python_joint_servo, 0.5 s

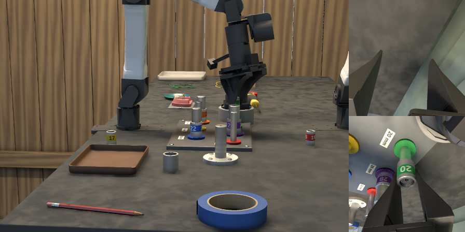R joints 82 2 111 57 100 42, 101 -13 81, 19 15 -97, -64 77 0, 26. L joints 0 25 76 79 90 2, 397 296 112, -1 -1 -100, -3 100 -1, 75. Camera 1617 -162 349, -98 -1 -20, -1 100 0
right.servo_j([1.430, 0.034, 1.935, 0.992, 1.740, 0.725])
right.gripper.move(0.026)
left.servo_j([0.004, 0.436, 1.329, 1.386, 1.563, 0.034])
left.gripper.move(0.075)

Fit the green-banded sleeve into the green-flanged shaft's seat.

right.servo_j([1.430, 0.068, 2.062, 0.828, 1.741, 0.726])
right.gripper.move(0.016)
